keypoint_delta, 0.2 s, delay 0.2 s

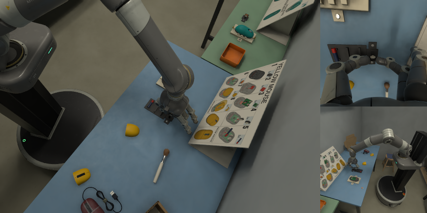R 125 831 359, 6 100 -4, 84 -7 -53, 14, tips 0 -22 158, 30 106 171, 0 16 160, -30 106 171. Camera 861, 8 90 43, 100 -9 0

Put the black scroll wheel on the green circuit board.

R509478538509498497486501512t500503498i500495502m500495498r500495502
